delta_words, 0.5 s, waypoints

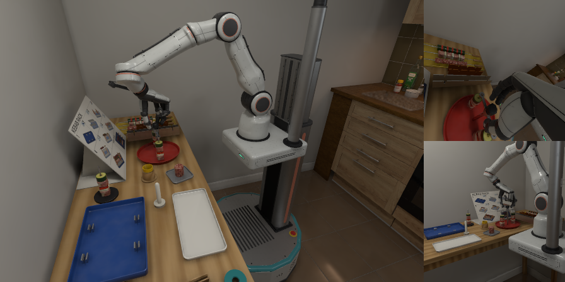R -269 457 997, 1 100 -1, 44 1 90, 51, tips 22 31 176, 34 103 178, 9 102 178, -14 57 94, -30 56 84. Base. Camera 1481, 0 48 87, 100 0 0

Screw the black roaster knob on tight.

R right 1 up 1 away 1 ccw 59 close 11t500506500i500495500m500494500r500500499l500500500 B500500500
